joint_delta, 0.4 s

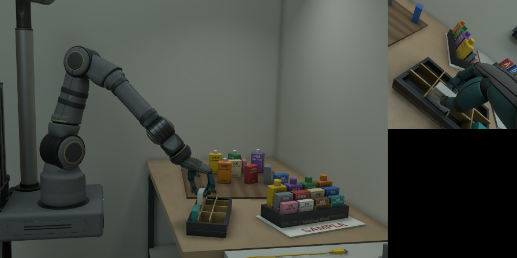R joints -40 9 -69 128 69 23 -65, 452 -131 78, 8 14 -99, 95 -29 4, 12, tips 13 27 104, 18 52 105, 4 51 106. Torso joints 518. Base. Camera 170 -1405 470, 19 97 -16, 98 -19 2

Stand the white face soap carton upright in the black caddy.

R553534551509601509412488t501509498i500495499m500496499 B500500500
